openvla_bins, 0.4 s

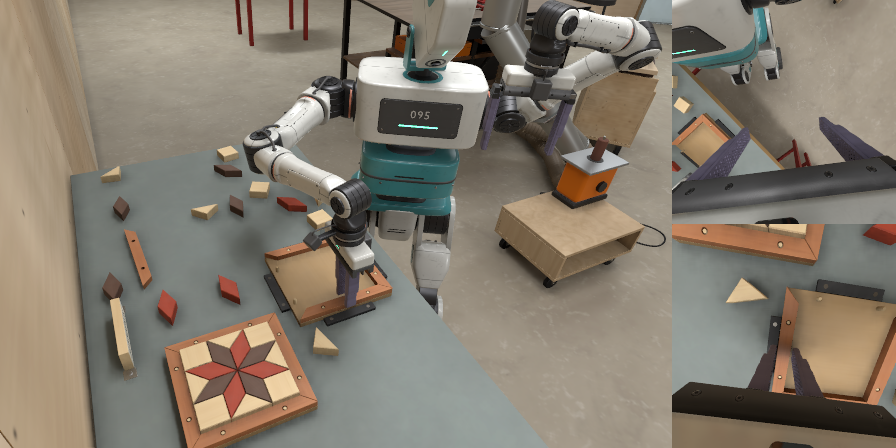R 22 154 1031, -2 78 63, -44 -57 69, 29. L 393 -171 1031, -4 79 62, 99 9 -5, 128. Base. Camera 1657, 4 -79 -62

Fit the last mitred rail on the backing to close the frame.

97 101 119 129 106 111 79 128 128 128 128 128 128 255 128 128 128
